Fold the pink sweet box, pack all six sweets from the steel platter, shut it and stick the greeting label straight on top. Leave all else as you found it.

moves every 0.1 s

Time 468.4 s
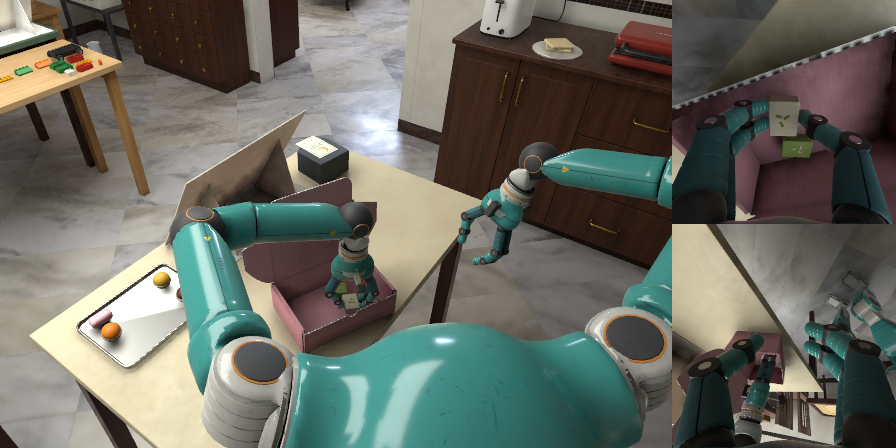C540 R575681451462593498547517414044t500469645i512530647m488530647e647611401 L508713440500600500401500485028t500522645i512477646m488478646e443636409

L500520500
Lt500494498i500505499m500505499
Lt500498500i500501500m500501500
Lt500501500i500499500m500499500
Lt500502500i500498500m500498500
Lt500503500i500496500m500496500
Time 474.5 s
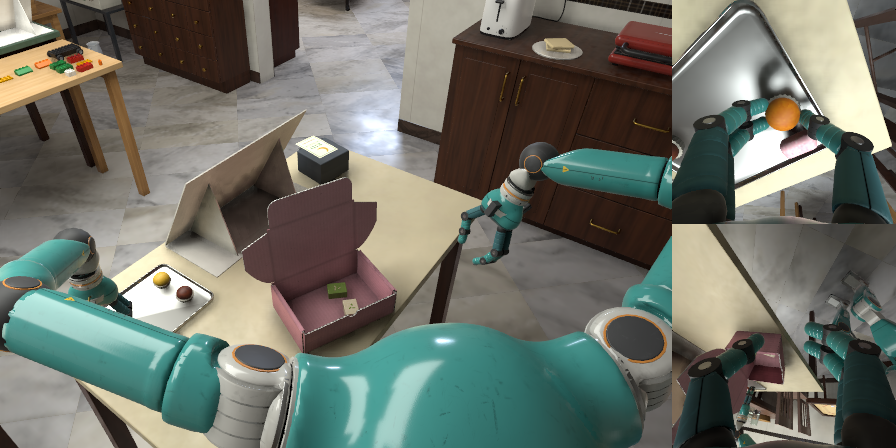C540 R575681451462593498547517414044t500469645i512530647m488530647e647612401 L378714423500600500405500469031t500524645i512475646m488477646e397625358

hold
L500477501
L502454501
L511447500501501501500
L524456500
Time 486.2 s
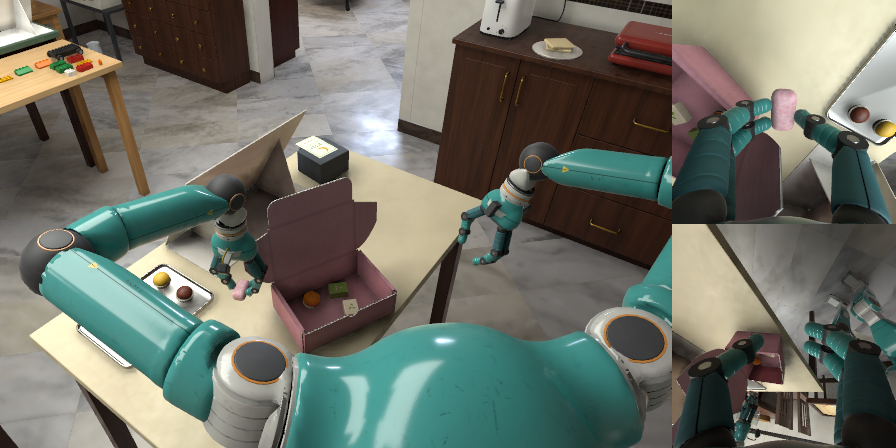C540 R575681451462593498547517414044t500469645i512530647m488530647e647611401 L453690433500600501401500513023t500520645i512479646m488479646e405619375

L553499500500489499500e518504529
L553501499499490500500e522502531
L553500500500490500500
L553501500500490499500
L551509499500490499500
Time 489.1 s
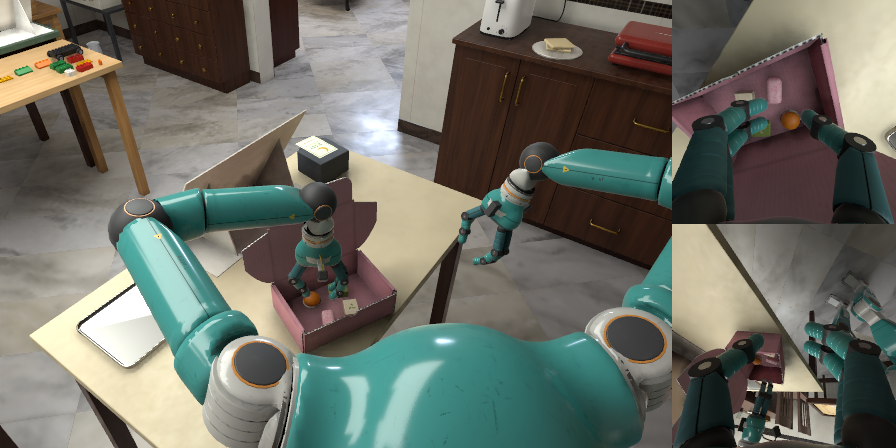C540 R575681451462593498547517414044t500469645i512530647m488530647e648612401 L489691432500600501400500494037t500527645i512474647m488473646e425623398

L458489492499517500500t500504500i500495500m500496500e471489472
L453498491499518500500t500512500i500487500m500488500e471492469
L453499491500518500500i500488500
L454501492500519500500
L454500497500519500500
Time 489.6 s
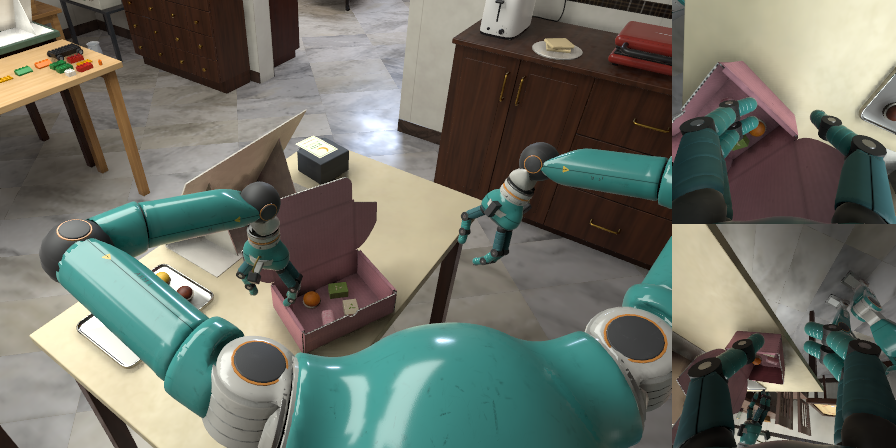C540 R575681451462593498547517414044t500469645i512530647m488530647e647611401 L464690427501600500404501528059t500539645i512462647m488462646e409619381

L455500506499519501500
L456500515500519501500
L458500521500519500500
L458500523500519500500
L459500524500519501500
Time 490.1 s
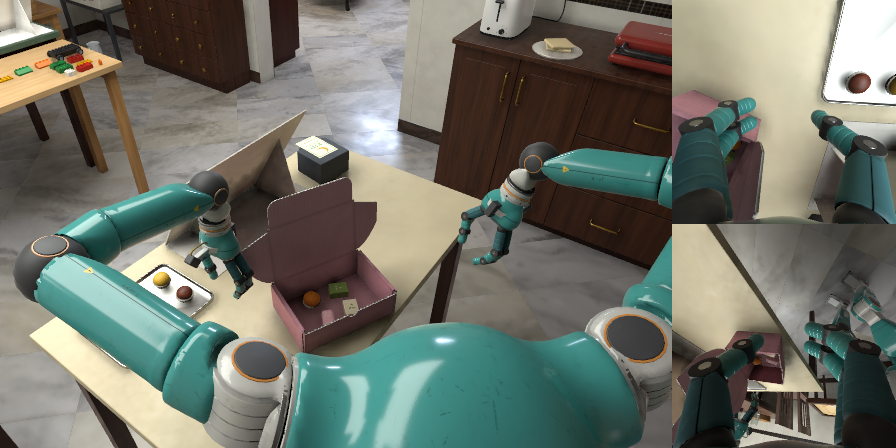C540 R575681451462593498547517414044t500469645i512530647m488530647e647611401 L440690437501600499420501560060t500539645i512461647m488462646e404620373

L459500524501519501500
L458501524501519501500e502501504
L458500524500519501500
L459499525500519500500
L459500525500519500500
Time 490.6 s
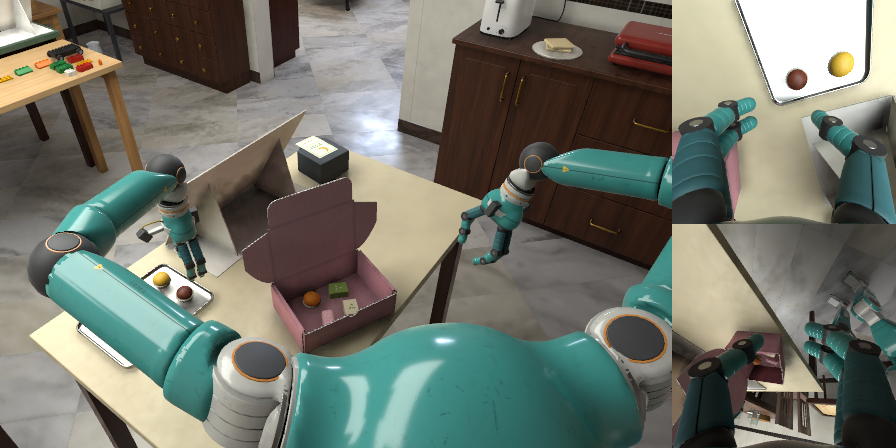C540 R575681451462593498547517414044t500469645i512530647m488530647e647611401 L417690450501600499446501584060t500539645i512461647m488462646e406622377

L458501524501519501500
L459503524501519501500
L462511522501517501500
L466519521501515501500
L477517514500511501500
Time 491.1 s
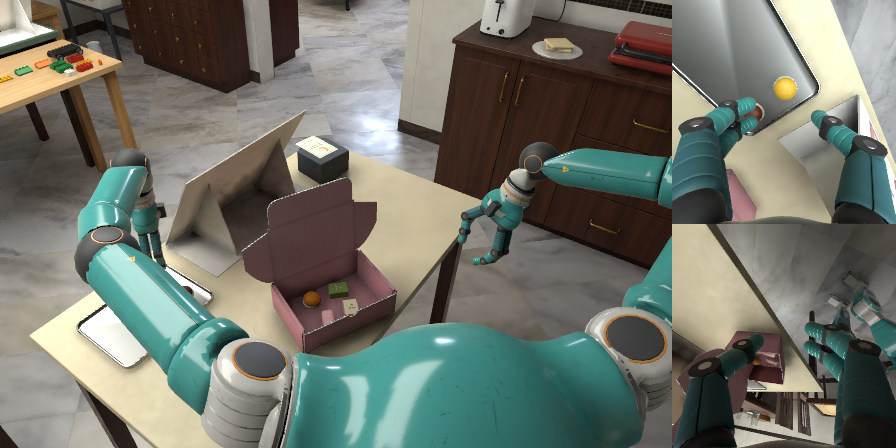C540 R575681451462593498547517414044t500469645i512530647m488530647e647611401 L397696462501600500475501597060t500539645i512461647m488462646e414630389

L491508506
hold
L500499500
hold
hold
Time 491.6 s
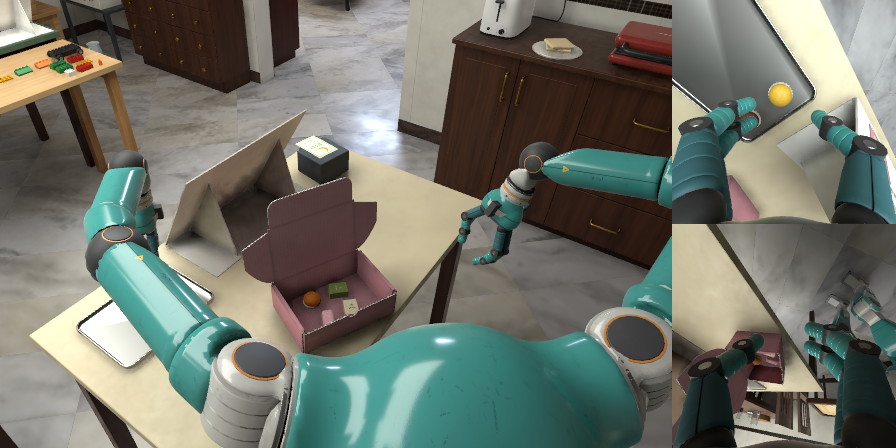C540 R575681451462593498547517414044t500469645i512530647m488530647e647611401 L396696463500600500477500597060t500539645i512461647m488462646e417632392

L502521499t500498500i500501500m500501500
L503541497501500500500t500495500i500504500m500504500
L503543497t500498500i500502500m500502500
L501531499t500501500i500501500m500501500
L501517500t500502500m500499500
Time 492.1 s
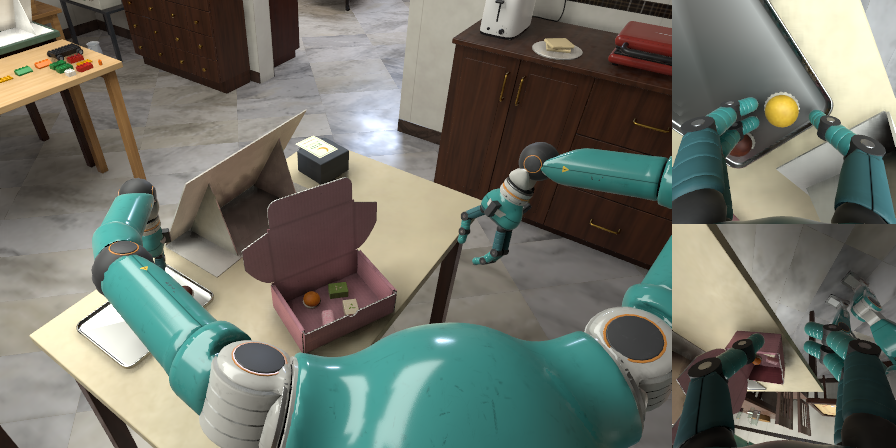C540 R575681451462593498547517414044t500469645i512530647m488530647e647611401 L397713462500600500477500597056t500537645i512464647m488464646e417639391

hold
hold
Lt500496500i500504500m500504500
Lt500488500i500512500m500512500
Lt500488500i500512500
Lt500488500i500512500m500512500
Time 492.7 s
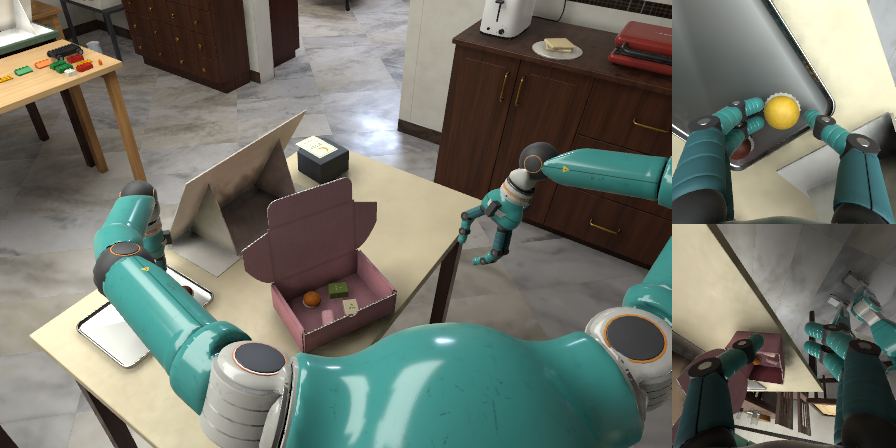C540 R575681451462593498547517414044t500469645i512530647m488530647e647611401 L397714462500600500477500597040t500529645i512472647m488472647e417640392

Lt500498500i500502500m500501500
Lt500496499i500504499m500503499
Lt500493498i500506498m500504499
Lt500492498i500507498
Lt500492498i500508498m500505499
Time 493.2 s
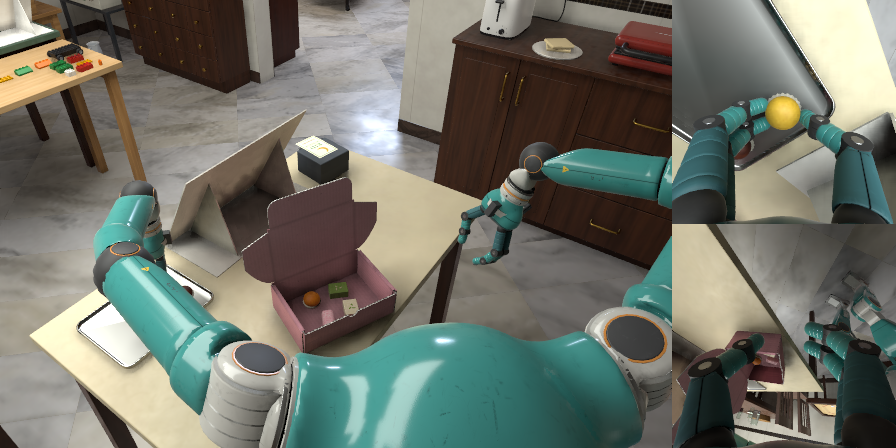C540 R575681451462593498547517414044t500469645i512530647m488530647e647611401 L397714462500600500477500597030t500524645i512475647m488478646e417640392

Lt500492498i500509498m500505499
hold
Lt500493498i500508498m500504499
Lt500494499i500507499m500502500
L500497500
L500478500
L501457499i500507498m500503499
L507449493500499500500
L514455486
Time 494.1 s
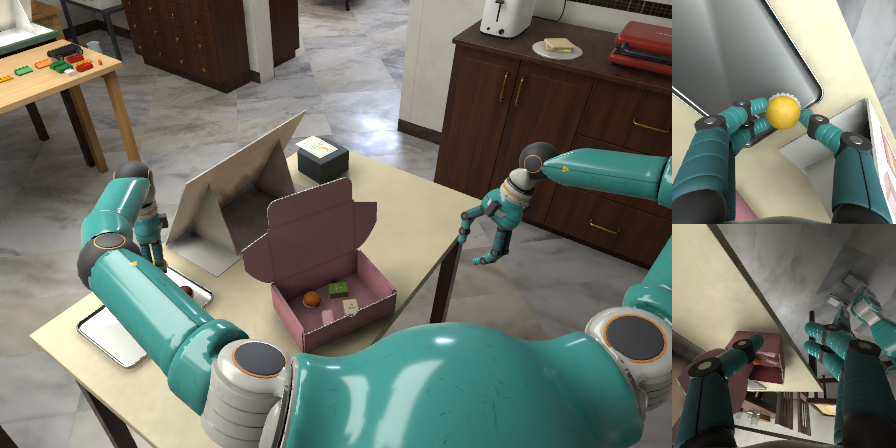C540 R575681451462593498547517414044t500469645i512530647m488530647e647611401 L398699461500600501476499597031t500524646i512475647m488478646e413631388

L523471477500498500500
L531487469t500492498i500508498m500504499e479480468
L536496464499498499500t500491497e483483470
L539499463499497499500
L539500463500496499500i500509498
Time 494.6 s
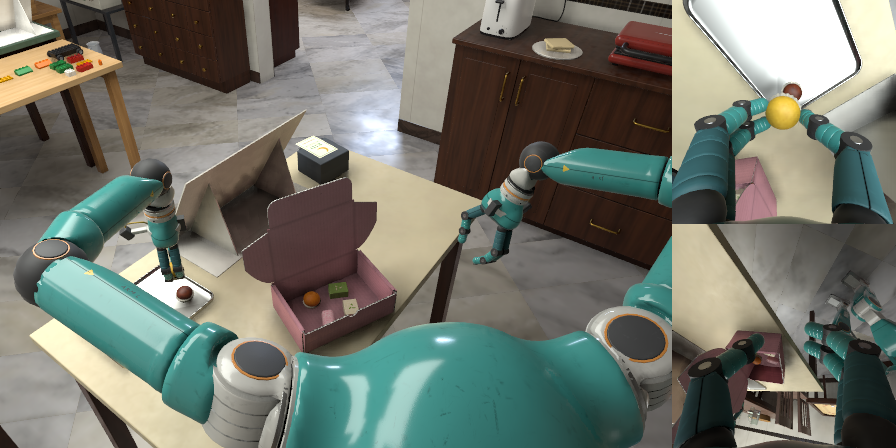C540 R575680451462593498547518414044t500469645i512530647m488530647e647611401 L415690444499600501472499596030t500524645i512475647m488478646e403621371

L539502463m500505499
L538500463499497499500
L538500463499497499500
L538500463499497499500
L539501465499497499500
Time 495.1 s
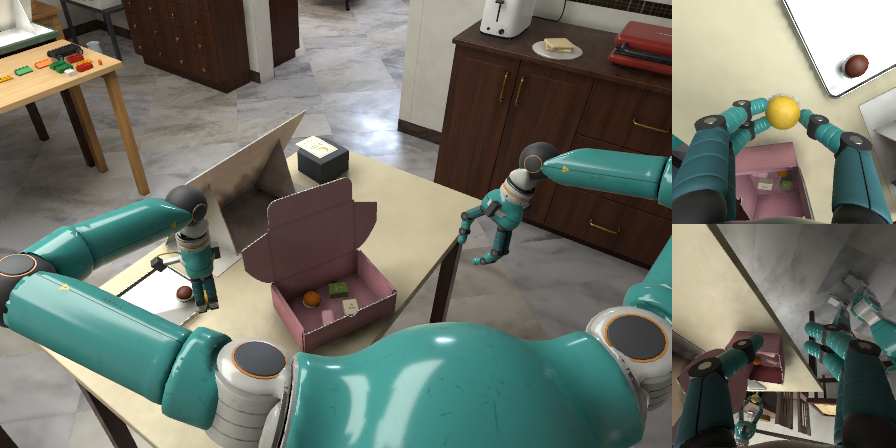C540 R575681451462593498547517414044t500469645i512530647m488530647e647611401 L436690424499600501467499594030t500524645i512475647m488478646e399617360

L543501476499497499500
L547500490499497499500
L548500507500497499500t500494498i500508498m500504499e513505536
L546500521500497499500t500495498i500507498m500503499
L546500526499497500500
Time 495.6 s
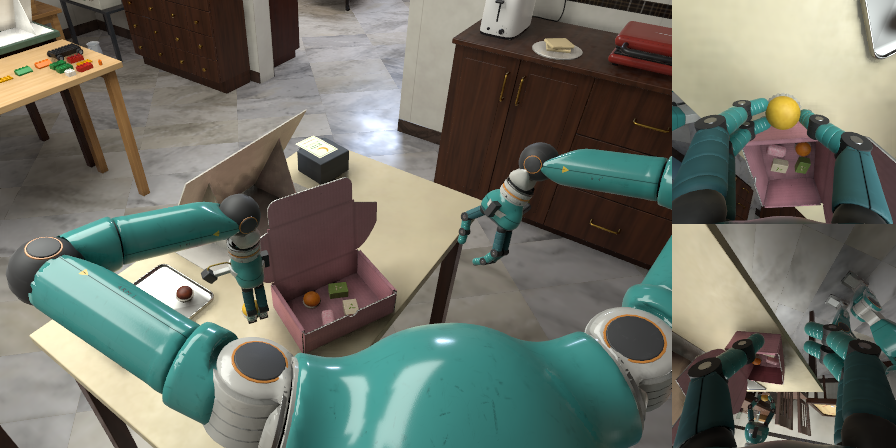C540 R575681451462593498547517414044t500469645i512530647m488530647e647612401 L460691421500600501461499592030t500524645i512475647m488478646e405619374

L546500527500497500500
L546500527500497499500m500502499
L545500527500497499500
L545500527501497500500e538503536
L545500527501497500500
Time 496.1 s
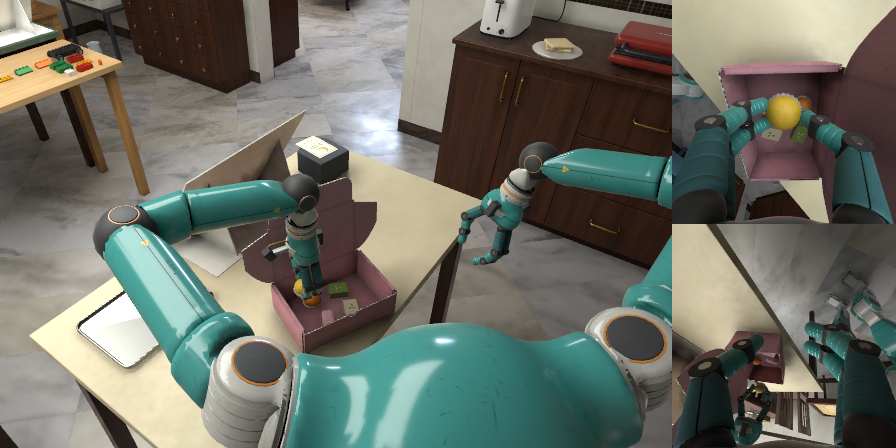C540 R575681451462593498547517414044t500469645i512530647m488530647e647611401 L486691436500600500456500590031t500525645i512476647m488478646e423624397

L546500526t500493498m500503499
L545502525500498500500i500507498
L544507526501497500500i500508498m500504499
L540516524501497500500t500492498
L528531516
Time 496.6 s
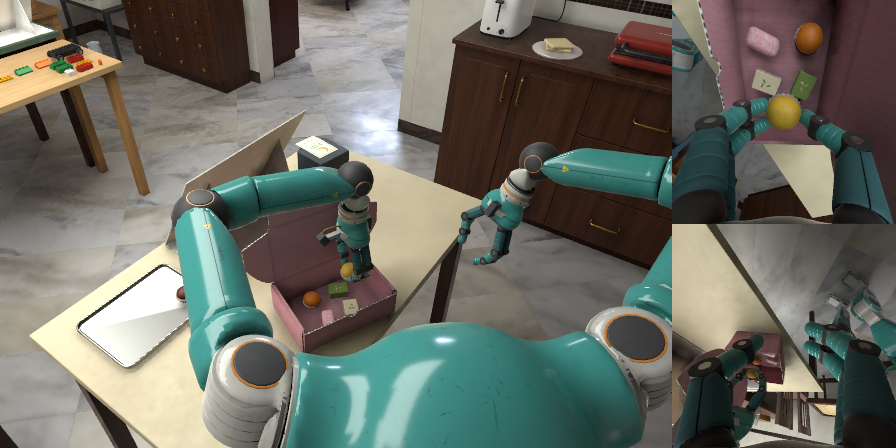C540 R575681451462593498547517414044t500469645i512530647m488530647e647611401 L510694450500600500451500587030t500525645i512476647m488478646e448628411

L514544508
L504546503
L501539501
L500523500
Lt500493498i500507498
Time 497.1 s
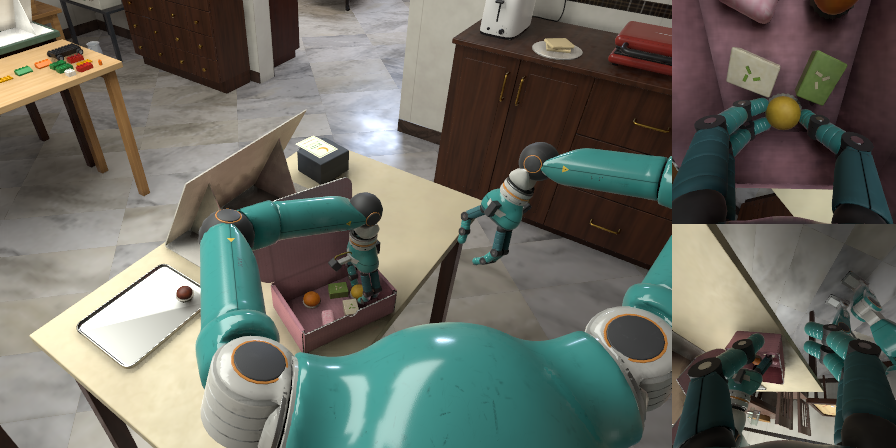C540 R575681451462593498547517414044t500469645i512530647m488530647e647611401 L514714453500600500451500587030t500524645i512476647m488478646e454640412

L499501500t500498500i500503500m500501500
L500501500500499500500t500501500i500499500m500499500
L500501500t500502500i500498500m500498500
Lt500503500i500496500m500496500
Lt500504500i500495500m500495500
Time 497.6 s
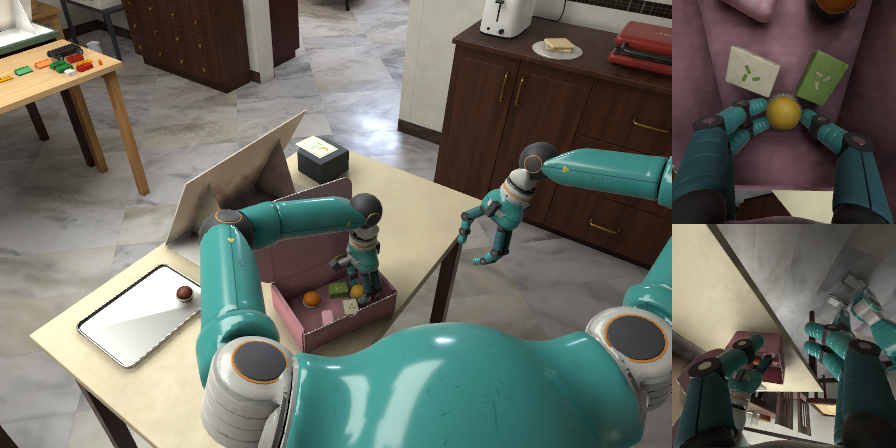C540 R575681451462593498547517414044t500469645i512530647m488530647e647611401 L514714453500600500450500587034t500527645i512474647m488476646e453640412

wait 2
Lm500498501
Lt500501500
Lm500498501
Lm500499500
hold
L500497500
